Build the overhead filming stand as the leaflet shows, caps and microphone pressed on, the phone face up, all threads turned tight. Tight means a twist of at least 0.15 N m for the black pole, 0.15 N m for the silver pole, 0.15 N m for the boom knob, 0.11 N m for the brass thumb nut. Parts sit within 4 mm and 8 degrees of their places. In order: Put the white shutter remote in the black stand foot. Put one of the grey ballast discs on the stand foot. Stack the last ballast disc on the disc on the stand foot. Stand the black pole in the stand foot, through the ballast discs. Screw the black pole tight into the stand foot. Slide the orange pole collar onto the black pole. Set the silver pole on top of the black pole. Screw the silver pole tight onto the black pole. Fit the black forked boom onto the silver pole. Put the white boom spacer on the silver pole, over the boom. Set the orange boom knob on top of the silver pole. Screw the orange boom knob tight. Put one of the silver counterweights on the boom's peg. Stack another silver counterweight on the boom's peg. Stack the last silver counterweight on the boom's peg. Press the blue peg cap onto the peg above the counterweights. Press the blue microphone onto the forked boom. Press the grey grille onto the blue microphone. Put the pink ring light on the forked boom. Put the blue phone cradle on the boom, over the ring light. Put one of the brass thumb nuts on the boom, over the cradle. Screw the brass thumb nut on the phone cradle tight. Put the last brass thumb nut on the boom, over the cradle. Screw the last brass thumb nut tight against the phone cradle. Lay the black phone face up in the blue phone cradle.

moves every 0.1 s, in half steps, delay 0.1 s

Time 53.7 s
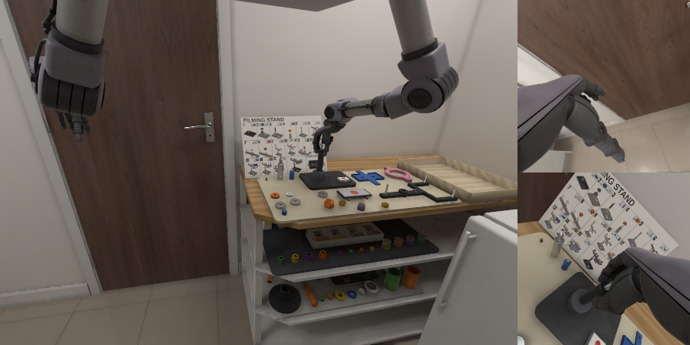C522 R573574501501600500444500583029t515525625i522568625m505568626r489540566l473538559e610501409 L354545455500600500544500410096t515512623i526395624m505394625r484394622l460398603e416503372

R502500499498400501500
R500498500497396503500
R498496501497394503500
R501496502497392503500
R502496499497398503500
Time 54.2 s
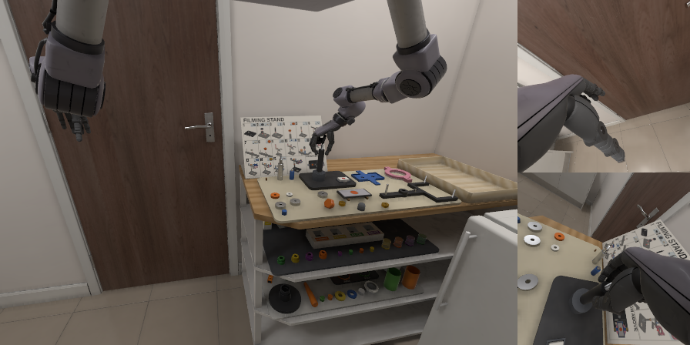C522 R573574501501600501400501505028t515526625i522568625m505568626r489540566l473538559e606498430 L354545455500600500544500410096t515512623i526395624m505394625r484394622l460398603e417503372

R500496500497404500500
R497498500497434500500
R497498500497470500500
hold
hold
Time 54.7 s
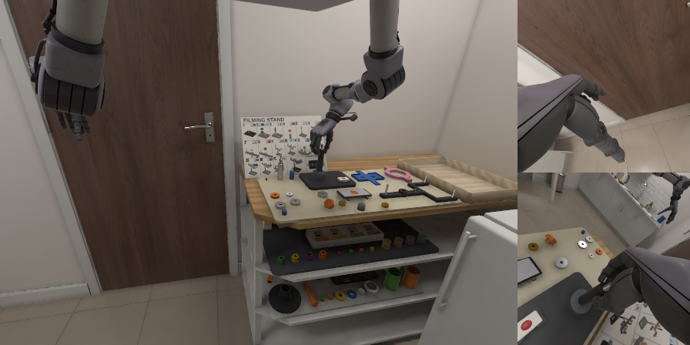C522 R573574501500600501414500449028t515525625i522568625m505568626r489540566l473538559e594500441 L354545455500600500544500410096t515512623i526395624m505394625r484394622l460398603e417503372

R500500500t500502500m500499500
Rt500505500i500496500m500495500
Rt500506500i500495500m500494500
Rt500501500m500494500
Ri500495500m500494499
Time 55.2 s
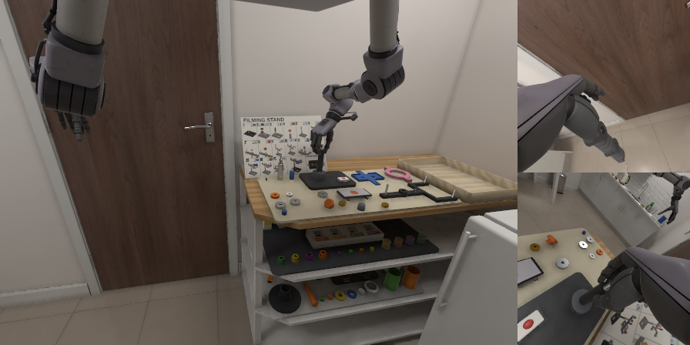C522 R573574501500600500414500449020t515528625i522564625m505563626r489540566l473538559e594500441 L354545455500600500544500410096t515512623i526395624m505394625r484394622l460398603e416503372

Ri500495500m500499499
Ri500495500
Rt500507498i500498499m500497499
Rt501514496i500496498m500493498r500500498l500500498
Rt501514496r500500497
Rt501515496i500494498l500500497
R500500500500526500500m500493497r500500497
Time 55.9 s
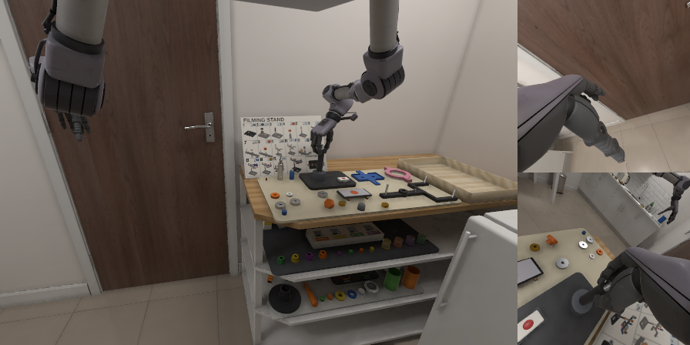C522 R573574501500600500414500449018t515529624i522562625m505561625r489540564l473538558e594500441 L354545455500600500544500410096t515512623i526395624m505394625r484394622l460398603e416503372

R500500500500562500500r500500497l500500498
R500500500500588500500t501516496i499493498m500492497l500500498
R500502500500600500500t502517495i499492497m500491496r500500497l500500498
R500502500501606502500t502519494i499491497m500490496l500501498
R500502500503608500500r500501497l500501498
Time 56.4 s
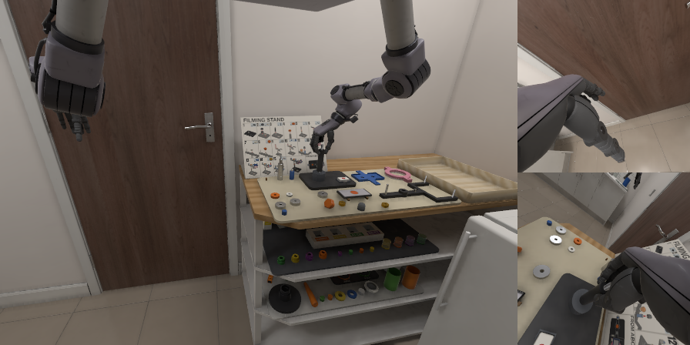C522 R573574501501600499401501513017t515530624i522561625m505561625r489540560l473538554e611497425 L354545455500600500544500410096t515512623i526395624m505394625r484394622l460398603e416503372

R500502500502604499500l500501498
R500500500501600502500r500501498l500501498
R500500500503600500500
R500500500503598500500
R500500500502604499500t503519494r500501499l500501499
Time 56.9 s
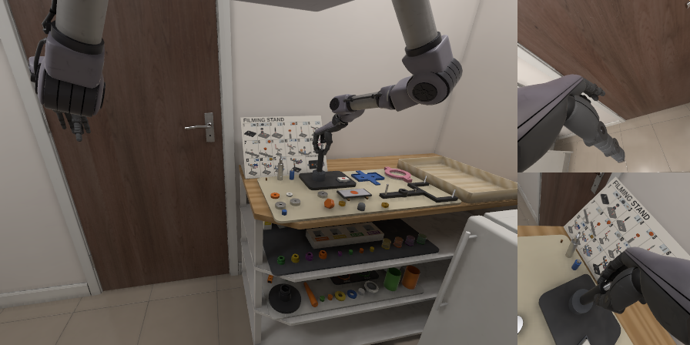C522 R573574501500600499443501582017t515530624i522562625m505562625r488541557l472539552e610501408 L354545455500600500544500410096t515512623i526395624m505394625r484394622l460398603e416503372

R501500502502606499500
R501500502500608497500
R501500502500608497500
R501500502500610497500
R503500500500606497500
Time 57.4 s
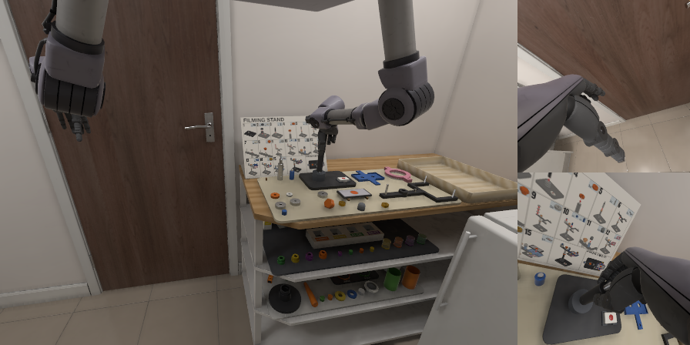C522 R573574502499600500544501590017t516530624i522562625m505561625r488542556l472540551e584514402 L354545455500600500544500410096t515512623i526395624m505394625r484394622l460398603e417503372

R503500500500606497500
R502500499499608498500
R502500499499606498500
R502500499497600497500
R502500499497574497500
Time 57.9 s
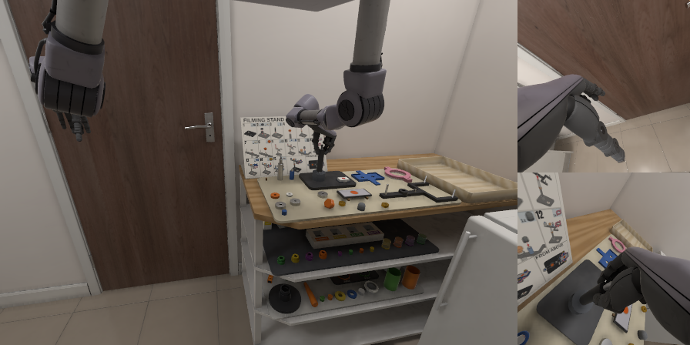C522 R573574502499600501599501516017t516530624i522562625m505561625r488542556l472540551e566515420 L354545455500600500544500410096t515512623i526395624m505394625r484394622l460398603e417503372

R500500500499538498500t501516495i499492497m500491496r500501500
Rt500514496i499493498m500492496
Rt500513497m500492497
hold
Rt500507498i500496499m500496498
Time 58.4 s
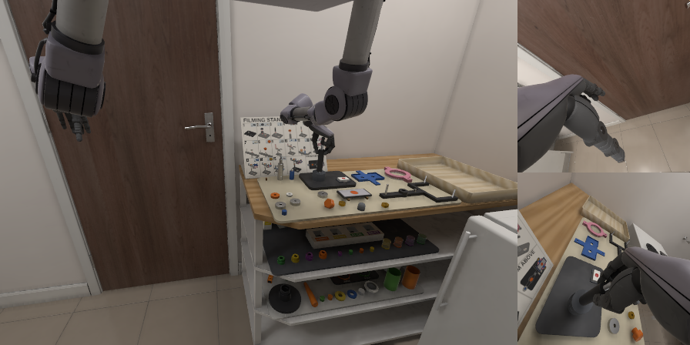C522 R573574502500600500600500491017t515529625i522562625m505561625r488543556l472540551e564514424 L354545455500600500544500410096t515512623i526395624m505394625r484394622l460398603e417503372

Rt500501500i500499500m500499500
R500500500500484500500t500500499i500501500m500501500
R500500500500450500500t500499500
R500500500500418500500i500501500m500501500
R499500498500402500500t500499500i500501500m500501500
R500500500500394500500t500496500i500504500m500504500
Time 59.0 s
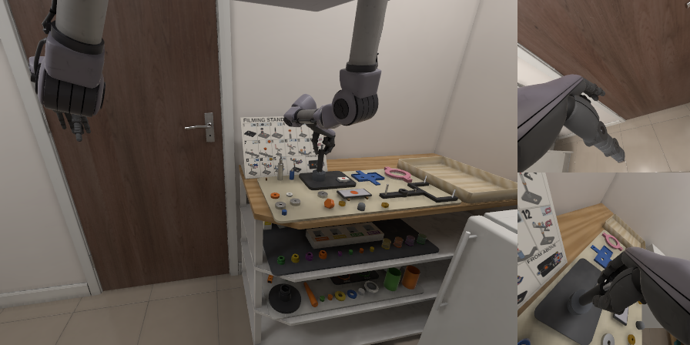C522 R573574502500600500595500532021t516527625i522563625m505563626r488543556l472540551e567516417 L354545455500600500544500410096t515512623i526395624m505394625r484394622l460398603e416503372

R500500500500392500500m500504499
R498500501501392502500t500498500i500503500r500499501l500500501
R497500500501394502500t500501500i500502500m500503500r500498504l500499504
R499498498501394502500r500497506
R502498499500394503500r500497507l500499504
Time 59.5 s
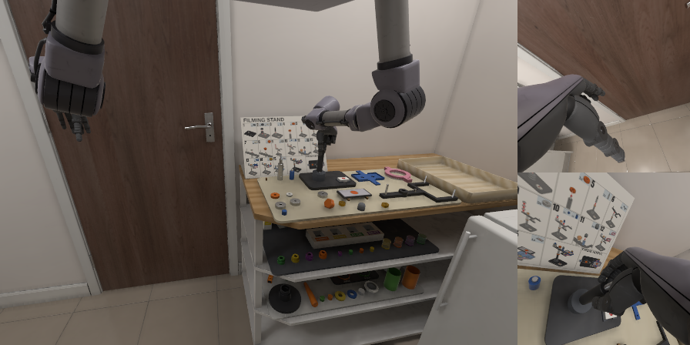C522 R573575501501600500528500596028t516524625i522568625m505568625r488542558l472540553e587513401 L354545455500600500544500410096t515512623i526395624m505394625r484394622l460398603e416503372

R502498499500392503500r500499506l500499504
R500498500500396503500t499500500r500500504l500499504
R500500500500398503500l500499504
R501498502500402503500r500500501l500499502
R503498500498404501500
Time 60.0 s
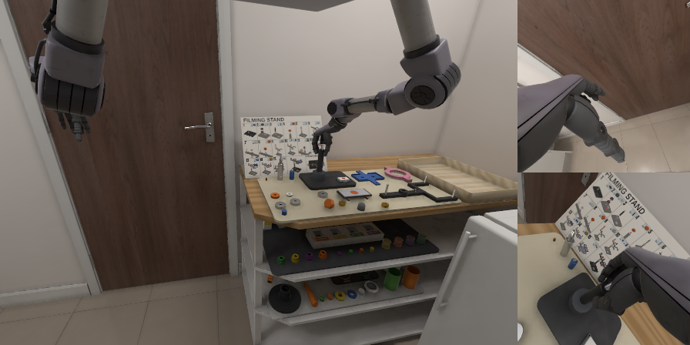C522 R573575501501600500438501578028t515525625i522568625m505568625r489540565l473538559e609502407 L354545455500600500544500410096t515512623i526395624m505394625r484394622l460398603e416503372

R500498500498398501500
R498496501498394501500
R498496501498392504500
R500498500497396503500
R500496500497402503500
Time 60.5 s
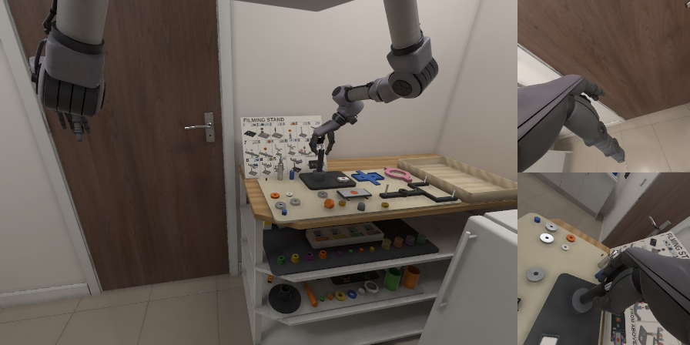C522 R573575501500600501401501488028t515525625i522568625m505569625r489540566l473538559e605498432 L354545455500600500544500410096t515512623i526395624m505394625r484394622l460398603e417503372

R500496500497412500500
R500498500497446500500
R499498498
hold
hold
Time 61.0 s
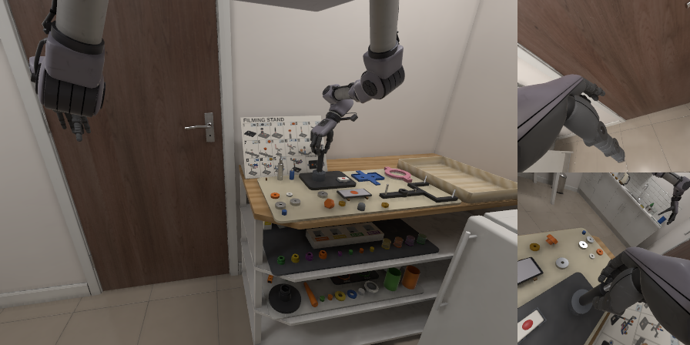C522 R573574501500600501414500449028t515525625i522568625m505569625r489540566l473538559e594500441 L354545455500600500544500410096t515512623i526395624m505394625r484394622l460398603e417503372

Rt500503500i500497500m500498500
Rt500506500i499495500m500495500
Ri499495500m500495500
Rt500501500i499494500m500495500
Ri499494500m500495500
Ri499494500m500494500
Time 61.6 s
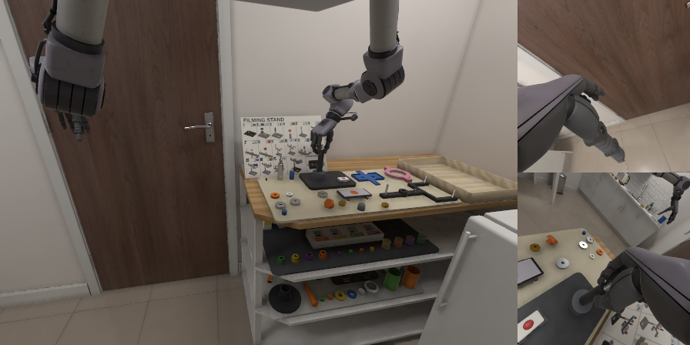C522 R573574501500600500414500449020t515527625i522561626m505563626r489540566l473538559e594500441 L354545455500600500544500410096t515512623i526395624m505394625r484394622l460398603e416503372

Rt501508498i500498499m500498499
Rt501516496i500496498m500497498r500500498l500500498
Rt502523493i499493497m500494496r500500497
Rm500492496l500500497
R498500501500508500500i499490497m500491496r500500497
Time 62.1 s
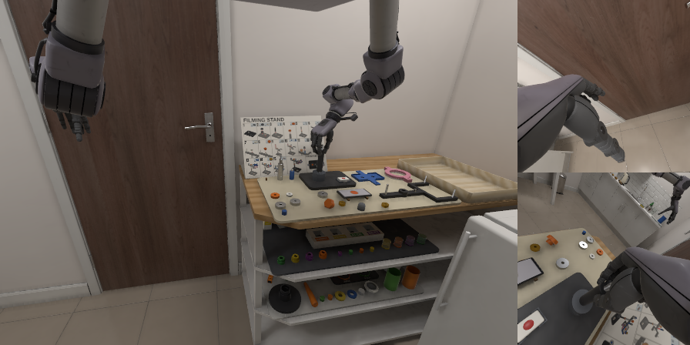C522 R573574501500600500414500449017t515530624i522561626m505562625r489540563l473538557e594500441 L354545455500600500544500410096t515512623i526395624m505394625r484394622l460398603e416503372

R498500501500540500500r500500497l500500498
R497500500500574500500l500500498
R498500501500594500500r500500497l500500498
R498502501500604500500
R498502501503606500500r500501497l500501498
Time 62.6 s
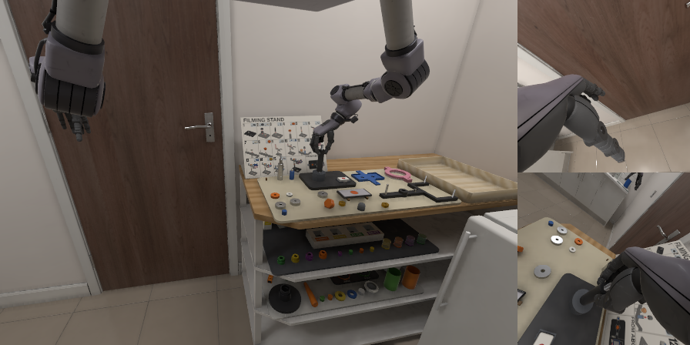C522 R573574501501600499400501501017t514530624i522561626m505562625r489540559l473538554e605498431 L354545455500600500544500410096t515512623i526395624m505394625r484394622l460398603e416503372

R500502500503608500500
R501502502503602500500
R500502503503598500500r500501499l500501498
R500500503503600500500
R501500502502602499500
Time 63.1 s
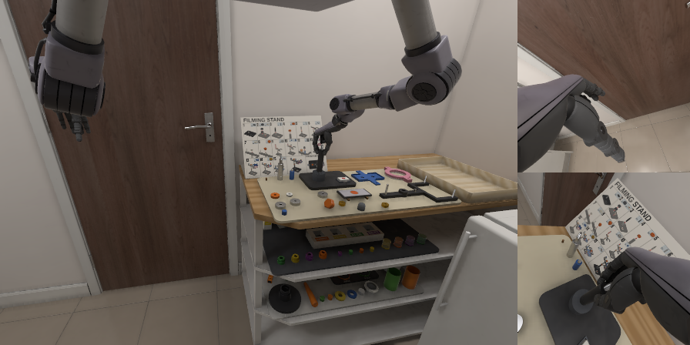C522 R573574501500600499442500581017t514530624i522561626m505562625r488541557l473539552e611500411 L354545455500600500544500410096t515512623i526395624m505394625r484394622l460398603e416503372

R501502502502604499500t503520494i499490496r500501499l500501499
R501502502500604497500
R501500502500608497500
R501500502500610497500
R503500500500606497500
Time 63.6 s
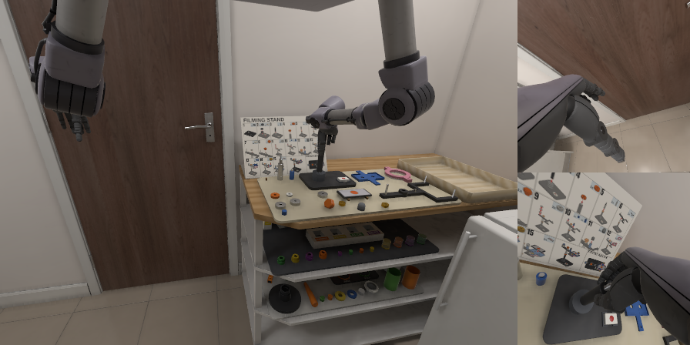C522 R573575502498600500533501594016t514530624i522561625m505562625r488543556l472540551e591511401 L354545455500600500544500410096t515512623i526395624m505394625r484394622l460398603e417503372

R503500500499606496500
R503500500499610496500
R503500500499608498500
R502500499499600498500
R502500499499592498500
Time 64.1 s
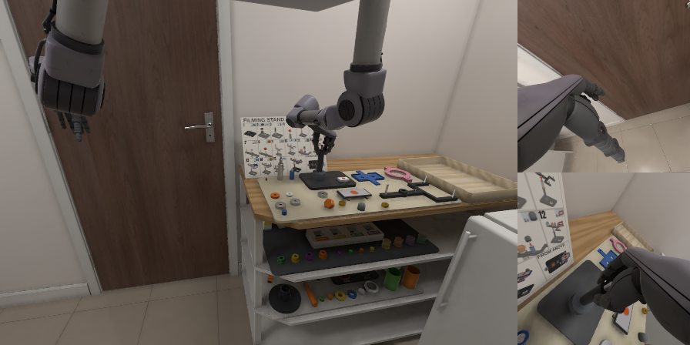C522 R573575502499600501596501527017t514530624i522561625m505562625r488543556l472540551e570516413 L354545455500600500544500410096t515512623i526395624m505394625r484394622l460398603e417503372

R502500499499562498500
hold
R502500499499504498500
hold
Rt503517495i499491497m500493497
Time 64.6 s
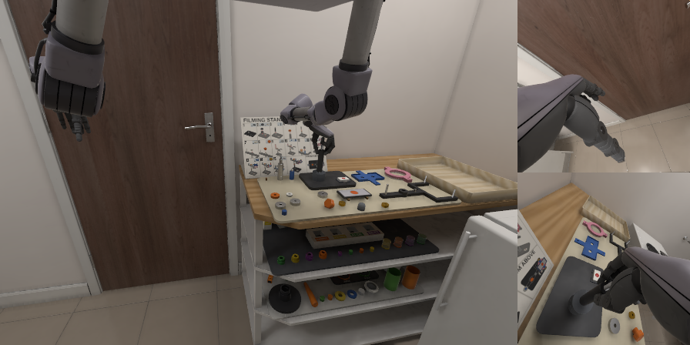C522 R573575502500600500600500490017t514530624i522561625m505562625r488543556l472540551e563514424 L354545455500600500544500410096t515512623i526395624m505394625r484394622l460398603e416503372

Rt501507498i500496499m500497499
R502500499498496501500t500499500i500501500m500501500
R502500499498470501500
R499500498500436500500i500501500m500501500
R499502498500410500500t500500499i500501500m500501500
R499500498500396500500t499499500i500502500m500502500
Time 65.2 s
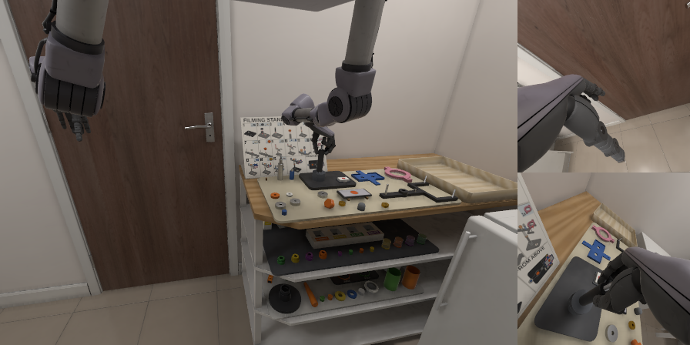C522 R573575502500600500598500521021t515527625i522563626m505563625r488543556l472540551e568516415 L354545455500600500544500410096t515512623i526395624m505394625r484394622l460398603e416503372

R500500500501394502500t500496500i501506500m500505500r500499502l500499502
R499500498503394500500i500505500m500504500r500499505l500499504
R497498500503392500500t500498500r500498508l500499504
R497498500501390502500t500501500r500498506l500499505
R500498500501394502500r500499505l500499504
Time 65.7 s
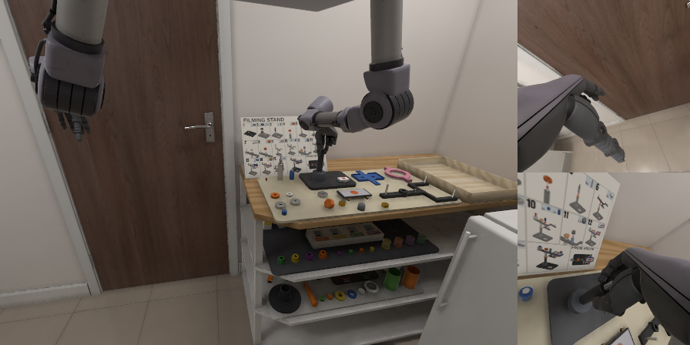C522 R573575501501600499539500592029t515524624i522569626m505568625r489541562l473539554e588513401 L354545455500600500544500410096t515512623i526395624m505394625r484394622l460398603e416503372

R500498500501390502500l500499504
R500498500500394503500r500500502
R498496501500394503500
R500496500500398503500r500500501l500500501
R500498500500404503500
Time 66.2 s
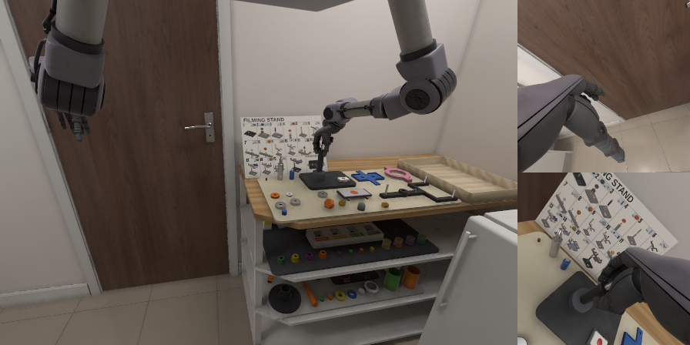C522 R573575501501600500447501585028t515525625i522569626m505568625r489540566l473538559e610501409 L354545455500600500544500410096t515512623i526395624m505394625r484394622l460398603e416503372

R501498502500400503500
R500496503500398503500
R498494501500392503500
R500496500498394501500
R500498500498394501500
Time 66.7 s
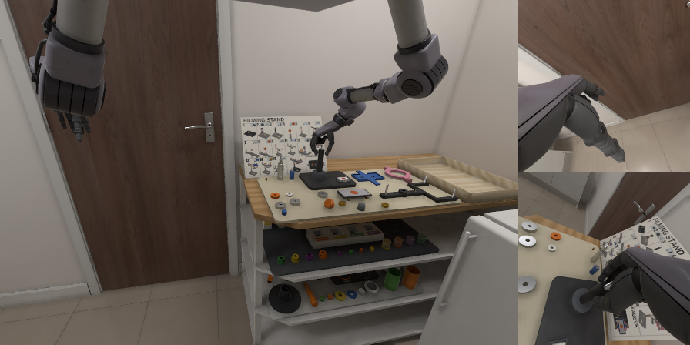C522 R573575501501600501400501509028t515525625i522569626m505568625r489540566l473538560e607498429 L354545455500600500544500410096t515512623i526395624m505394625r484394622l460398603e417503372

R498498501498400501500
R497498500498426501500
R498498501497464500500
hold
R500498500
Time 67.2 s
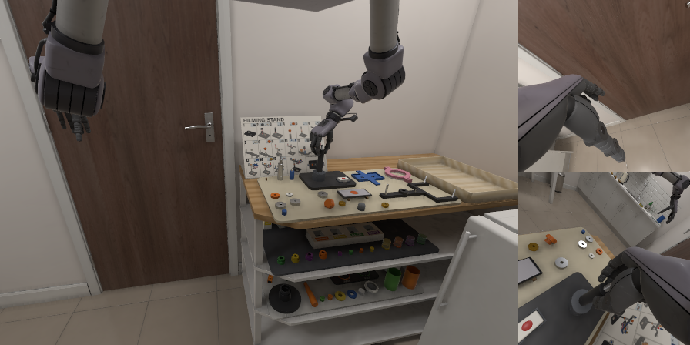C522 R573575501500600501414500449028t515525625i522569626m505568625r489540566l473538560e594500441 L354545455500600500544500410096t515512623i526395624m505394625r484394622l460398603e417503372

hold
hold
Rt500504500i500496500m500496500
Rt500506500i499494500m500495500
Rm500495500
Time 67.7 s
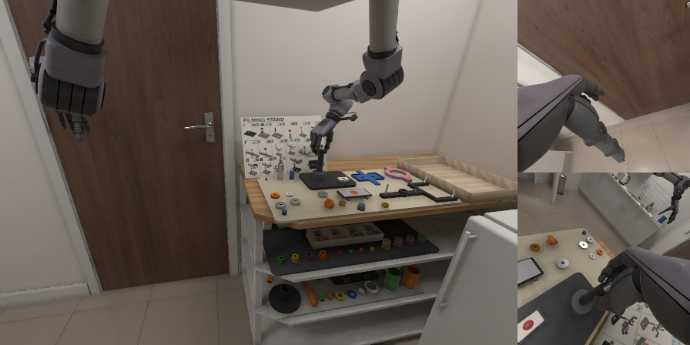C522 R573574501500600500414500449023t515527625i522566626m505565625r489540566l473538560e594500441 L354545455500600500544500410096t515512623i526395624m505394625r484394622l460398603e416503372

Rt501500500i499494500m500495500
Ri499494500m500497500
Rt500503499i500498499m500499499
Rt500511497i500497498m500497498r500500499l500500499
Rt501519495i500495497m500495497r500500497l500500497
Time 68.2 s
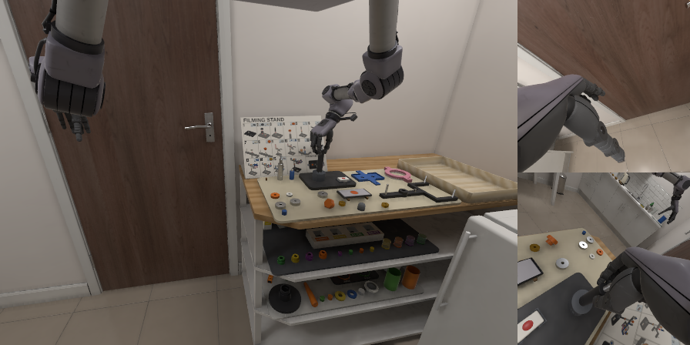C522 R573574501500600500414500449020t515527625i522561626m505562625r489540566l473538560e594500441 L354545455500600500544500410096t515512623i526395624m505394625r484394622l460398603e416503372

Rt501517496m500494498
Rt501515496i499493498r500500497
R497500500500518500500t501515496m500493498r500500497l500500498
R497500500500554500500t502517495i499492498m500492497l500500498
R500502500500584500500t502519494i499491498r500500497l500500498
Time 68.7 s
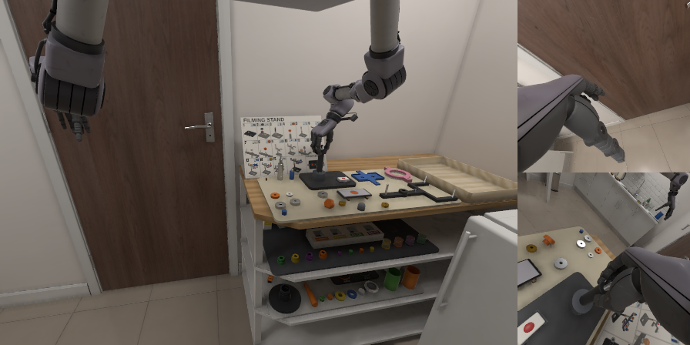C522 R573575501501600500407501464017t514529624i522561625m505562625r489540561l473538556e598499438 L354545455500600500544500410096t515512623i526395624m505394625r484394622l460398603e416503372

R498502501501600502500t502520494r500500497l500500498
R498502501503606500500i499491497m500492497l500501498
R500502500503606500500t503520494r500501497l500501498
R500502500501606502500
R500502503501600502500l500501498
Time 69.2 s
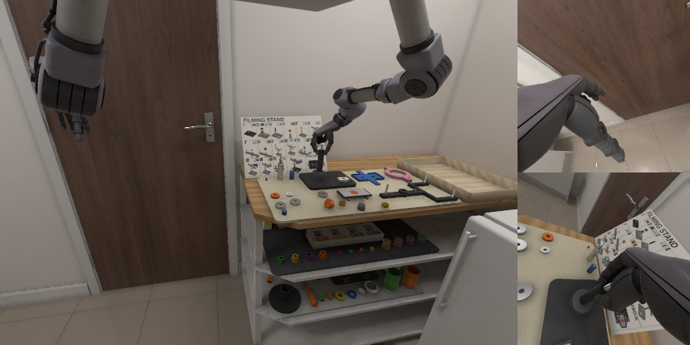C522 R573575501501600499411501546017t514530624i522561625m505562625r488541557l473539553e612497421 L354545455500600500544500410096t515512623i526395624m505394625r484394622l460398603e416503372

R498502501503600500500r500501499
R498502501502600499500
R501502502502602499500
R501502502500604497500
R501502502502608496500
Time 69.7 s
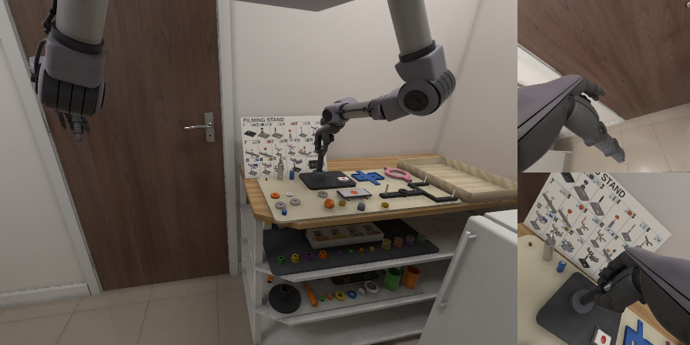C522 R573575501499600499483501598017t514530624i522562625m505562625r488542556l472540551e604506403 L354545455500600500544500410096t515512623i526395624m505394625r484394622l460398603e416503372

R501502502502606496500
R501500502500606497500
R501500502500608497500
R503502500500608497500
R503500500497608497500
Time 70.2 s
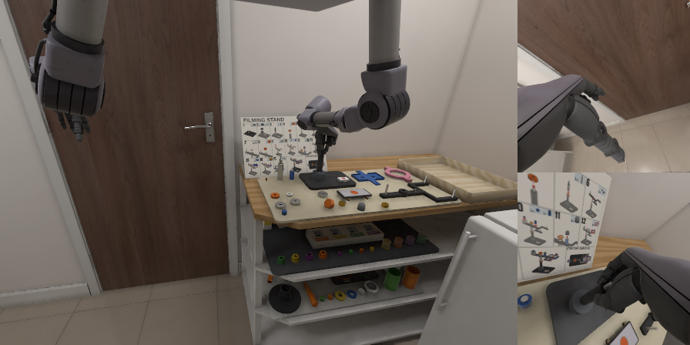C522 R573575502499600501578500563017t514530624i522561625m505562625r488542556l472540551e576516407 L354545455500600500544500410096t515512623i526395624m505394625r484394622l460398603e417503372

R503500500497606497500
R502500499497602497500
R502500499499582498500
R502500499497546500500
hold
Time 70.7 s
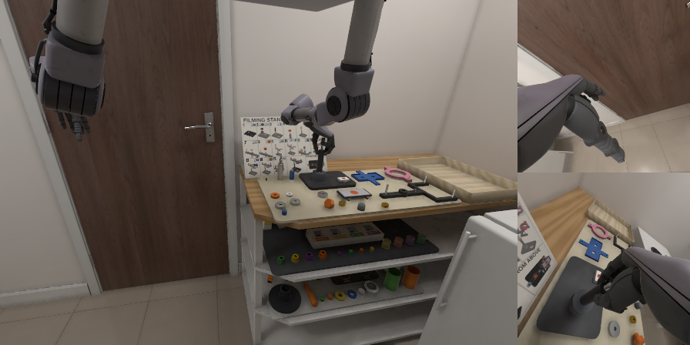C522 R573575502499600501600501493017t514530624i522561625m505562625r488542556l472540551e564515422 L354545455500600500544500410096t515512623i526395624m505394625r484394622l460398603e417503372

R502500499499502498500
hold
hold
Rt502513496i499494498m500494497r500501500
R502500499500492500500t501503499i500499499m500499499r500501500
R502500499500462500500t500499500i500501500m500501500r500499500
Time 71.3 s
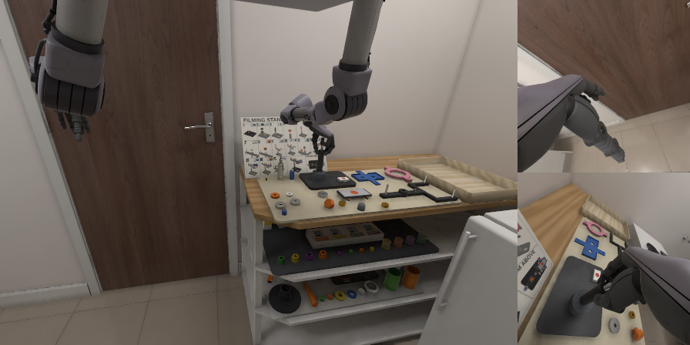C522 R573575502500600500600500491017t514530624i522562625m505562625r488542556l472540551e564514424 L354545455500600500544500410096t515512623i526395624m505394625r484394622l460398603e416503372

R499500498500430500500r500499500
R499500498500408500500t499500500i500501500m500501500
R500500500500398500500t499500500i500501500m500501500
R500500500500392500500t500497500i500503500m500504500
R498500501500392500500t500496500i501505500m500505500r500499504l500499503
